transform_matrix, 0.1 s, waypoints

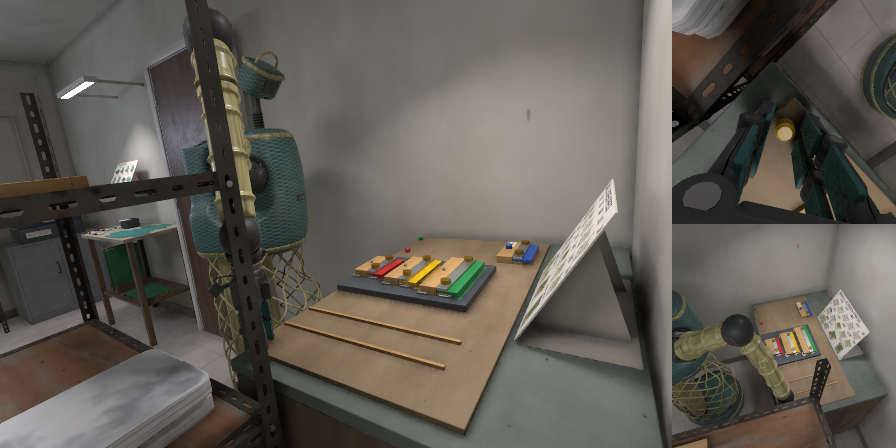R 434 -674 34, 0 0 -100, -28 96 0, 30. Camera 911 -1232 404, -41 89 -19, 91 40 -12
matrix: -0.960 -0.281 0.003 0.434 -0.281 0.960 0.001 -0.674 -0.003 0.001 -1.000 0.034; gripper: 0.030

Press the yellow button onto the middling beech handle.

matrix: -0.960 -0.280 -0.003 0.434 -0.280 0.960 -0.002 -0.673 0.004 -0.001 -1.000 0.035
